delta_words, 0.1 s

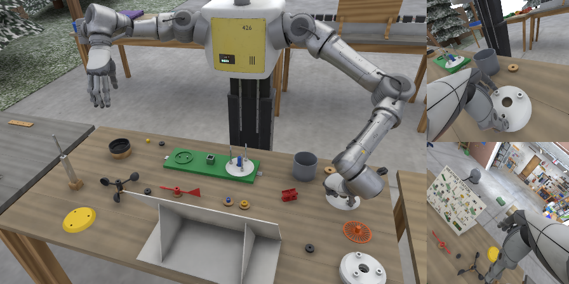R -358 433 882, 0 100 0, -7 0 -100, 104, tips 9 -10 133, 25 112 135, 6 113 135, -11 113 131. L 392 822 758, 27 95 17, 57 -2 -82, 47, tips 12 -8 134, 17 -96 135, 7 -47 73, -11 -44 64. Base. Camera 847, -4 59 81, 100 7 0

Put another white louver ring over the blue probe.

R right 0t500500500i500500500m500500500r500500500 L right 1 up 10 tipaway 0 close 15t500492500i500509500m500500498r500500498
